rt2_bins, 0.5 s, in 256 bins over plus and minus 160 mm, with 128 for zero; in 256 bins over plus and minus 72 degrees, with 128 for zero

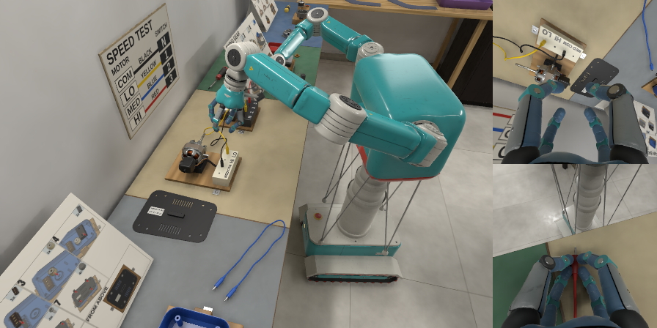R 323 -271 17, -54 31 -78, 83 35 -44, 14, tips 0 -12 123, 13 0 123, 0 15 123, -14 0 123. L 622 201 263, 29 9 -95, -84 49 -21, 47, tips 0 30 123, 30 0 123, 0 -31 123, -30 0 123. Base. Camera 529 920 823, 2 -70 -71, -100 -3 -1

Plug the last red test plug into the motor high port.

0 128 128 128 128 128 128 241 128 134 127 122 128 128 128 128 128 128 128 128 128 128 128 128 128 128 160 128 128 128 128 128 128 128 128 128 128 128 128 128 128 128
